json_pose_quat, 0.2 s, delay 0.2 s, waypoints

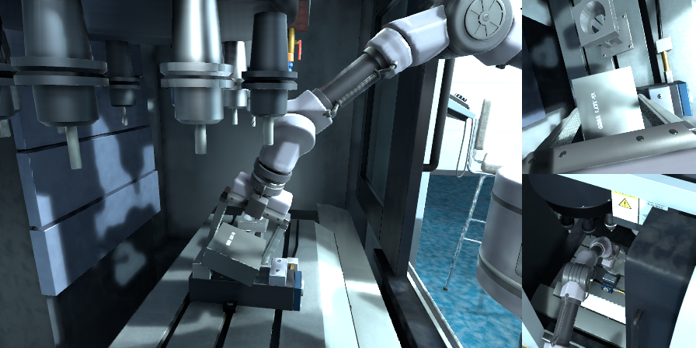R 571 -428 109, 17 -36 -92, -66 65 -38, 104. Camera 885 50 408, -59 -77 -25, -79 61 1
{"arm": {"position": [0.571, -0.428, 0.109], "rotation": [0.012, -0.364, 0.909, -0.201], "gripper": 0.104}}

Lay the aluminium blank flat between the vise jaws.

{"arm": {"position": [0.571, -0.428, 0.105], "rotation": [0.009, -0.364, 0.908, -0.208], "gripper": 0.110}}
